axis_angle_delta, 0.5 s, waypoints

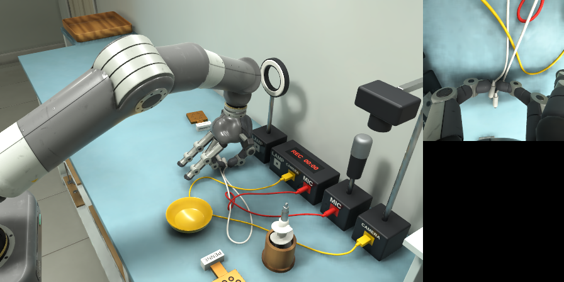R 649 215 4, -11 0 -99, -99 -3 11, 9, tips 0 -17 156, 30 124 157, 0 15 159, -30 124 157. Base. Camera 317 -575 689, 28 77 -57, 94 -34 0

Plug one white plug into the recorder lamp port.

position: -0.1 -0.1 -0.4; rotation: -0.19 0.95 -0.25 0.3; gripper: 0.0; thumb: 0.0 0.2 0.2; index: 0.0 0.1 0.0; middle: 0.0 -0.4 0.0; ring: 0.0 0.0 0.0
base: 0.0 0.0 0.0
